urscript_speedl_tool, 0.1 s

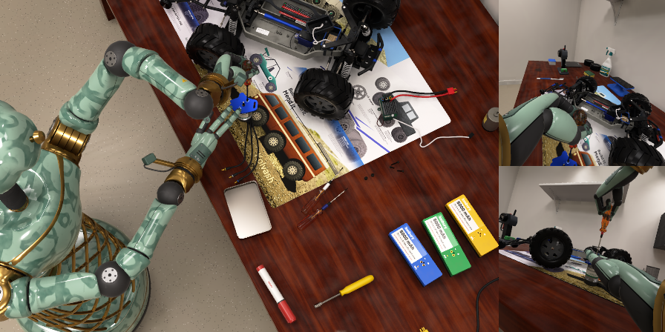R -127 1668 731, 1 69 73, 76 -48 44, 25, tips 46 87 63, 22 120 81, 4 129 85. L -18 1484 786, 76 62 22, 39 -14 -91, 0, tips 13 -35 103, 15 -42 104, 6 -38 51. Camera 2443, -2 93 36, 100 2 0

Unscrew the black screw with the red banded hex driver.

speedl(in_tool([0.007, -0.001, -0.001, 0.00, 0.00, 0.00]), a=5) # right
rq_move(180) # right
set_thumb([0.000, 0.000, 0.000]) # right
set_index([0.000, 0.000, 0.000]) # right
set_middle([-0.001, -0.010, 0.014]) # right
speedl(in_tool([-0.004, 0.010, -0.001, -0.54, -0.11, 0.42]), a=5) # left
rq_move(255) # left
set_thumb([-0.001, 0.025, 0.020]) # left
set_index([-0.005, -0.025, 0.020]) # left
set_middle([0.000, 0.000, 0.000]) # left
